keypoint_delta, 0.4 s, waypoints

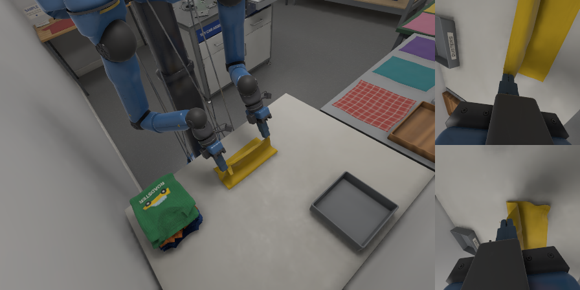R -91 697 437, 28 89 -35, -55 45 70, 2. L 92 697 583, 27 90 -35, -56 44 70, 0. Base. Camera 796, -13 78 61, 99 16 0

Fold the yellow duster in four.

R540480450484513520488506515 L539481450490505516485512521 B500500500
